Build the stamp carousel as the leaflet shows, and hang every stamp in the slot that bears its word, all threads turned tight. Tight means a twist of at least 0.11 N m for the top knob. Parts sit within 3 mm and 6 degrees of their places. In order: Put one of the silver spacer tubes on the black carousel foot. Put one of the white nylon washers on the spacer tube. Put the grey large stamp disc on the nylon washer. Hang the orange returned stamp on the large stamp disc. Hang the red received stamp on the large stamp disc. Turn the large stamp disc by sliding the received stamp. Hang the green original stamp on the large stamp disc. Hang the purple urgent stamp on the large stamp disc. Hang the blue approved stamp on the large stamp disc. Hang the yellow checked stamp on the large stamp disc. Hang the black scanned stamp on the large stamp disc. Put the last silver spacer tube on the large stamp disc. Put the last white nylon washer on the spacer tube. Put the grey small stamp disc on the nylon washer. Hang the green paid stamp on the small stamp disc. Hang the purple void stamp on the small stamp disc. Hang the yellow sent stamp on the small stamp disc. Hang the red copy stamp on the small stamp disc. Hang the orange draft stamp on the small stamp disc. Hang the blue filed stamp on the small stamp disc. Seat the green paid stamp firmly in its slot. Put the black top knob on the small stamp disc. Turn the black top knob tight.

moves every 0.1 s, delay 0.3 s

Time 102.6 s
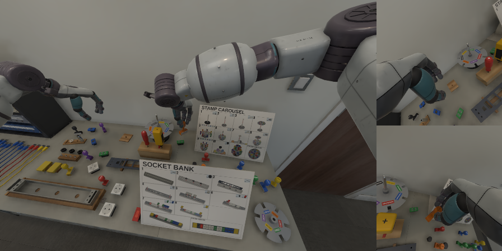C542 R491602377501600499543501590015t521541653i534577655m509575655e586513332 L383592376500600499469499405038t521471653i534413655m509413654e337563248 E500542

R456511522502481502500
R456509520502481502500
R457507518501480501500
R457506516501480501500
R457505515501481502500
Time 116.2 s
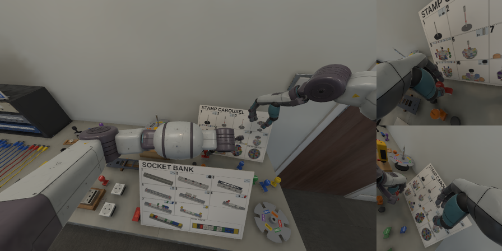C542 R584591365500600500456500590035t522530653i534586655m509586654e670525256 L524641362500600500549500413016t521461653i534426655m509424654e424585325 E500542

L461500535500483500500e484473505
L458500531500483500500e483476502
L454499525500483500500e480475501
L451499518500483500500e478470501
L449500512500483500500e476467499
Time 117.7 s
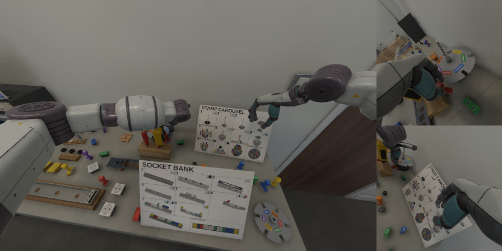C542 R584591365500600500456500590035t522530653i534586655m509586654e670525255 L467638385501600500595500468016t521461653i534426655m509424654e395560322 E500542

L499500503501502502500
L498499506502504504500
L496499509501503503500
L494500511501502501500
L492501512
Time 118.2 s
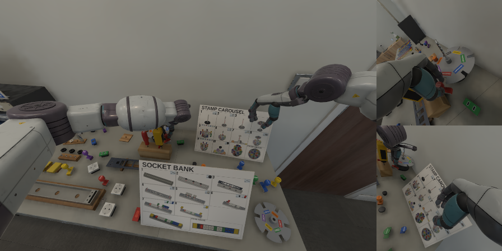C542 R584591365500600500456500590035t522530653i534586655m509586654e670525256 L466638386497600502594503465016t521461653i534426655m509424654e396559322 E500542

L492502511
L495504508500500500500
L498506504
L500505501
L500502500
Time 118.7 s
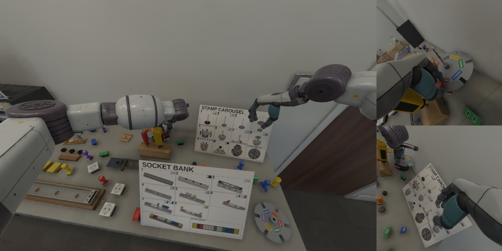C542 R584591365500600500456500590035t522530653i534586655m509586654e670525256 L463639392497600502593504464016t521461653i534426655m509424654e396559322 E500542

hold
hold
R499502499t500499500 Li499505499
R497510494 Lt501496499i500502499m500502499
R495520487500499500500t500503500i500498500m500498500 Lt500501500i500500499m500499500
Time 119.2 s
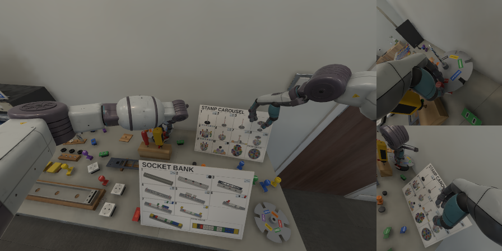C542 R584591365500600500456500590035t522530653i534586655m509586654e670525256 L463640392496600502593504464016t521461653i534426655m509424654e396560322 E500542

R492531479500498500500t500500501m500499500 Li500499500
R490539474t500501500i500499500 Lt500501500m500499500
R488543472500498500500t500504499i500497499m500498499e503511493 Li500499500m500499500
R487544471500497500500t500501500i499500500m499500500e502509495 Lt500502500i500499500m500498500
R487544471i500501500 Lt500506500i500494500m500494500
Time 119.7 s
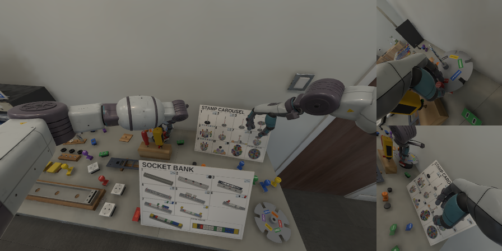C542 R581604357500600500455500589034t521531653i534584655m509585654e672530253 L462640392497600502593504464019t521463653i534424655m509422655e396560322 E500542

R488545471499498500500m500501501 L500500500t500508500i499490500m500492500
R489543473500497501500 L499490501t500506500m500494500
R489540474 L498480500t500502500e496487500
R491531478500498500500 L494471499500503500500e490481498
R493521485i500499500 L490466498500508500500e482478494
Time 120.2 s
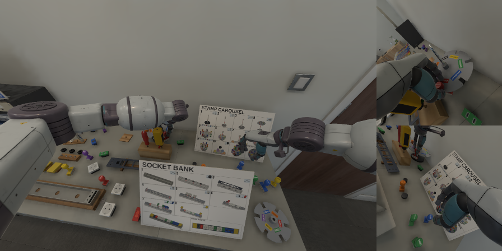C542 R574628342500600500450500587033t521532653i534585654m509585655e672536251 L462639392497600502593504464034t521470653i534416655m509415655e396559322 E500542

R496511492 L484464497499513500500e473476488
Re501505498 L480463496499516500500e468475483
R500500500 L478462496499518500500e464475478
L478464495499518500500e464477476
L477463496500518500500e464478473
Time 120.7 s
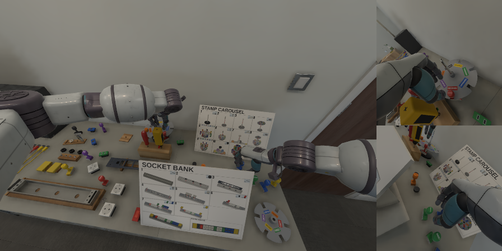C542 R571638335500600500449500586033t521531653i534584654m509585655e672540252 L456620391497600502585504448035t521470653i533414655m509414655e384547317 E500542

L477465496499518499500e465481471
L475467496499518499500e467484469
L473472494499518500500e465488465
L469477494500518500500e465491462
L467483494500518499500e467494460
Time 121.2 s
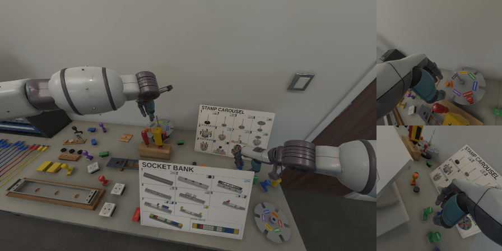C542 R571638335500600500449500586033t521531653i534584654m509585655e672540252 L443601388498600502562503422035t521470653i533414655m509414655e366536302 E500542

L464487494499518499500
L461490494499518499500
L459497492499518499500
L458499492500518499500
L457501492500518499500
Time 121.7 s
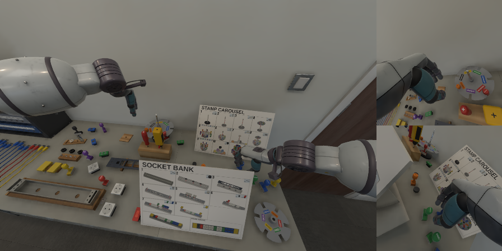C542 R571639335500600500449500586032t521531653i534584654m509585655e672540252 L425592385498600501531502405035t521470653i533414655m509414655e349534280 E500542

L456501493499518499500
L456501493499518499500e484501461
L457501493499518499500
L458500493499517499500
L460500493499516499500
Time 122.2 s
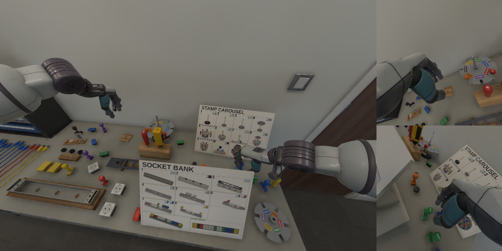C542 R571638335500600500449500586032t521531653i534584654m509585655e672540252 L402592380499600501497501400035t521470653i533414655m509414655e338536257 E500542

L468501495500513500500
L478501497500509500500
L490501499499505500500
hold
L500500500
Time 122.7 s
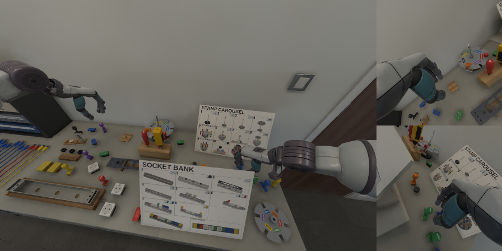C542 R571638335500600500449500586032t521531653i534584654m509585655e672540252 L384592376500600501470501405035t521470653i533414655m509414655e335537245 E500542

hold
hold
R502490506t500499500i500502500m500501500 L510500502500502500500t500499500i500501500m500501500
R506479514500501500500e501500495 L523500505500504500500
R510468522500502500500 L535500509500506500500
R512462526500502500500 L544500511500508500500e508496526
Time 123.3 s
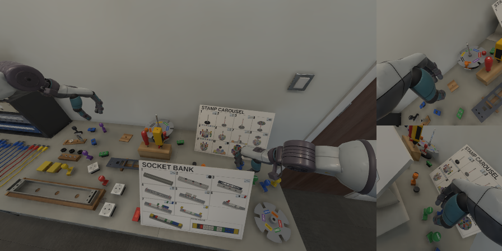C542 R571638335500600500449500586033t521531653i534584654m509585655e672540252 L383592376500600500468500405035t521470653i533414655m509414655e335537246 E500542

R512457529500502501500 L548501511500509500500e510495529
R513456528500502500500 L548500511500509500500e511496530
R513455529500502500500 L549500511500509500500e513497532
R512457528500502500500 L549502511500509500500e514499532
R511456529500502500500 L549501512500509499500e515499531
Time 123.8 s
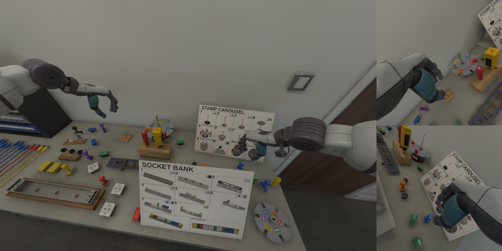C542 R577618348499600500452500588035t521531653i534586654m509586655e672536250 L405592382500600500456500410033t521469653i533415655m509415655e339536261 E500542

R511461526500502500500 L548508511500509499500e517501532
R509468521500502500500 L546516511500510500500e519504533
R506478514 L542523510500510500500e519507531
R504489508 L537531508500510499500e517511526
L532537507501510499500e517514524
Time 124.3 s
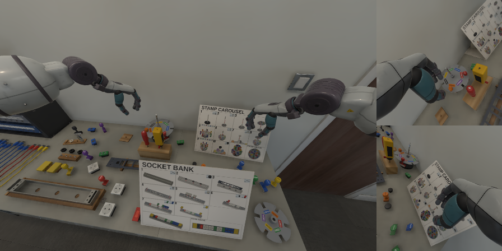C542 R583595363499600500455500589035t521530653i534586654m509586655e671530254 L431594388500600500441500419033t521469653i533415655m509415655e348536279 E500542

R500499500 L528541506501509500500
L525542505500509500500
L523541506500508499500
L522538506501508499500e516517517
L518530504501506500500
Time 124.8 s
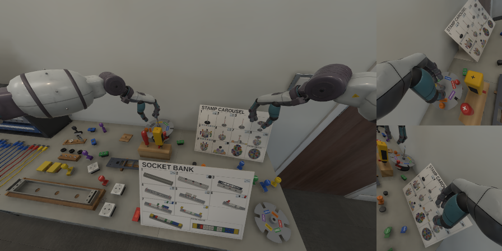C542 R584590365499600500455500590035t521530653i534586654m509586655e671529255 L450613393500600500427499432033t521469653i533415655m509415655e358543293 E500542

L512520503501504500500
L506511500
hold
L500499500500500500500
hold
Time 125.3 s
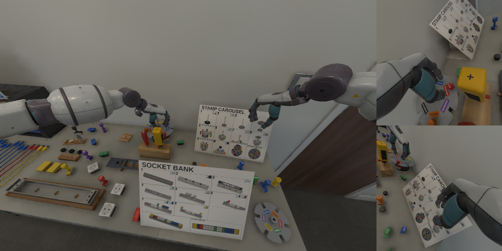C542 R584590365499600500455500590035t521530653i534586654m509586655e671529255 L459629395500600500419500441033t521469653i533415655m509415655e364550299 E500542

hold
hold
hold
L503505496
L507511492
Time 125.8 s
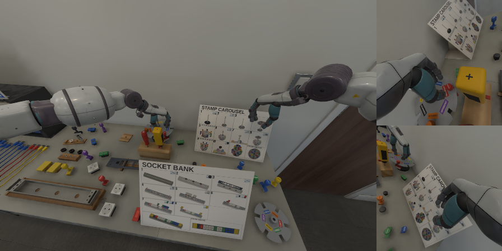C542 R584590365499600500455500590035t521530653i534586654m509586655e671529255 L459629395500600500419500441033t521469653i533415655m509415655e364550299 E500542

L507517492
L505518495
L502518497
L501514499e502504501
L500509500e501502500
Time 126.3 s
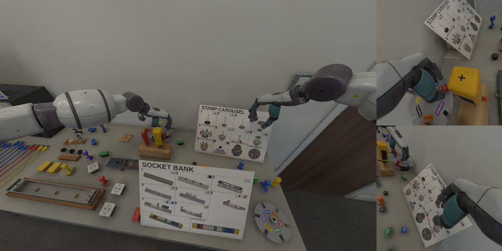C542 R584590365499600500455500590035t521530653i534586654m509586655e671529255 L462635393500600500419500441033t521469653i533415655m509415655e364553299 E500542

L500503500501501500500
hold
L500499500500500500500
Lt500498500i500502500m500502500
Lt500495500i500506500m500505500
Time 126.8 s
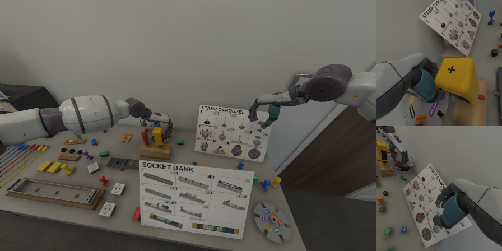C542 R584591365499600500455500590035t521530653i534586654m509586655e671529255 L462640392500600500419500441033t521469653i533415655m509415655e365555300 E500542

Lm500505500
Lt500496500i500506500m500505500
Lt500496500i500506500m500505500
Lt500496500i500506500m500505500
Lt500496500i500506500m500505500
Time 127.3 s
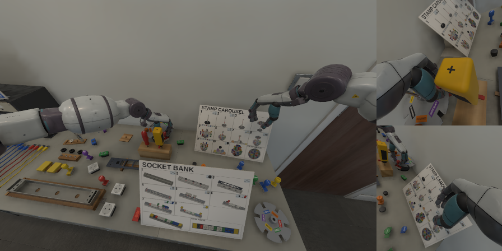C542 R584591365499600500455500590035t521530653i534586654m509586655e671529255 L462640392500600500419500441024t521465653i533420655m509420655e365555300 E500542

Lt500501500i500501500m500505500
Lt500497499i500503499m500501499
Lt501492498i499504498m500502498
Lt501490498
hold
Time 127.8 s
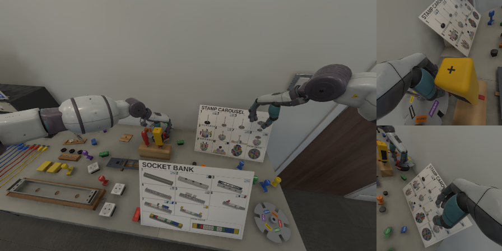C542 R584591365499600500455500590035t521530653i534586654m509586655e671529255 L462640392500600500419500441018t521464654i534425655m509426655e365555300 E500542

Li500505499
L500497500m499503499
L501494500
L501494501
L500498500
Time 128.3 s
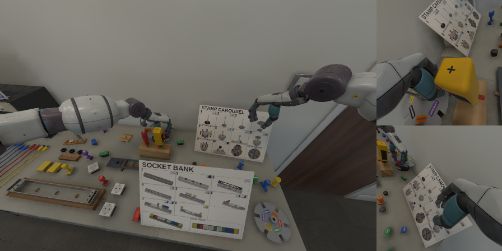C542 R584591365499600500455500590035t521530653i534586654m509586655e671529255 L462640392500600500419500441017t521462653i534425655m509425654e365555300 E500542

hold
hold
Lt501492498i498506498
hold
hold
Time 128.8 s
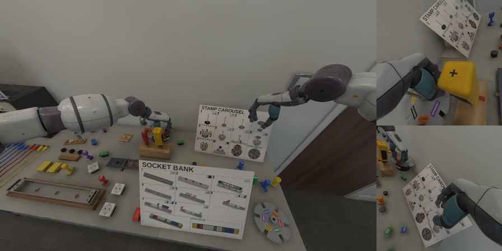C542 R584591365499600500455500590035t521530653i534586654m509586655e671529255 L462638392500600500419500441016t521462653i535425655m509425654e365554300 E500542

L498501499500504500500t501491498
L495502497500508500500
L492502496500512500500
L489500496500516500500e499503498
L488500496500517500500t501490497i499507498m500503499
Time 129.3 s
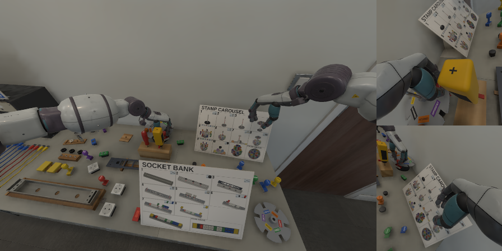C542 R584591365499600500455500590035t521530653i534586654m509586655e671529255 L461639391500600500416500446016t521462653i534425655m508425654e364555299 E500542

L488500496499518500500
L488501496499518500500
L487500498500518500500
L487501499500518501500
L487500500499518501500
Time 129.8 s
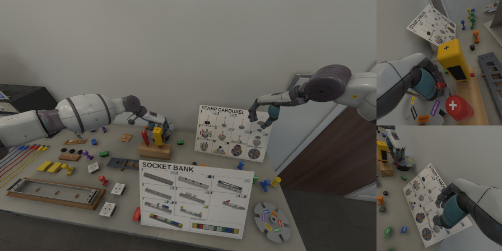C542 R584591365499600500455500590035t521530653i534586654m509586655e671529256 L455639389501600501403501476016t521462653i534425655m509425654e365559298 E500542

L487500500499518501500e509501509
L488500502499518500500e510500510
L488500503499518501500e512500511
L488500504499517501500e513501512
L490500505500514501500e512500511
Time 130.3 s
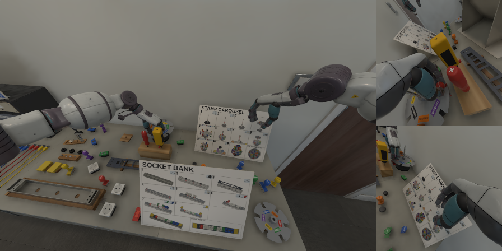C542 R584591365499600500455500590035t521530653i534586654m509586655e671529255 L448639389501600501401501510016t521462653i534426655m509425654e368561301 E500542

L492502504500511501500
L497503503
L499507502
L499506501
L499504501500500501500
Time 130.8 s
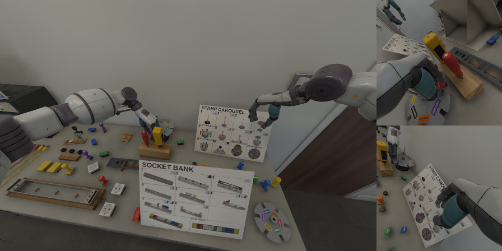C542 R584590365499600500455500590035t521530653i534586654m509586655e671529255 L444639390501600500406501533015t521461653i534425655m509425654e373562306 E500542

hold
hold
hold
hold
L500503501500497501500
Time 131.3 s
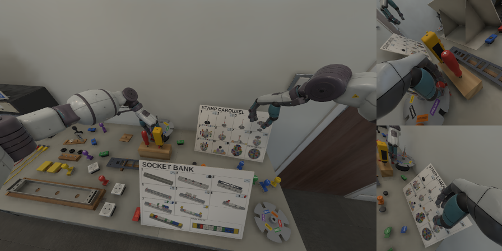C542 R584590365499600500455500590035t521530653i534586654m509586655e671529256 L443640390501600500406501533015t521461653i534425655m509425654e373562306 E500542

L500503501500494501500
L500502501500493500500t502491498i498508497
L500502501500493500500
hold
hold
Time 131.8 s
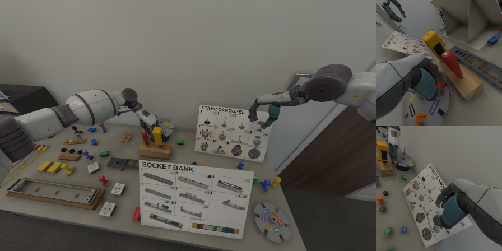C542 R584590365499600500455500590035t521530653i534586654m509586655e671529256 L444640390500600500404500527015t521461653i534425655m509425654e372562305 E500542

R497510495500499500500t500501500i500499500m500499500 Lt502493498i499506498m500502499
R493522488500497500500 Lt501498500i500502500m500501500
R490533481500495500500 Lt500501500i500499500m500499500
R488539477500494500500i500499500e502508494
R486543475500494500500e502507495 Lt500501500i499499500m500499500
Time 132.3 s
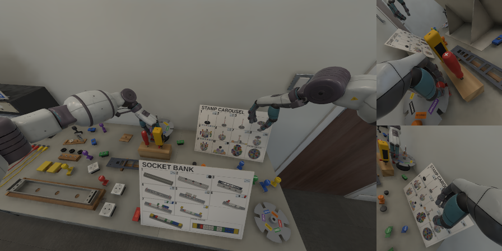C542 R583595363499600500454500589034t521531653i534585654m509585655e671531255 L444640390500600500403501524016t521462653i534425655m509425654e371562304 E500542

R486544475501493500500 Lm500498500
R486545473500493500500 Lt500503500i500497500m500497500
R486543474500493500500 L500498501t500507500i500492499m500492500
R486543475500493500500 L501490500t500508500i500489499m500492500
R487541476500494501500 L501480498500499500500t500505500i500493499e495489498
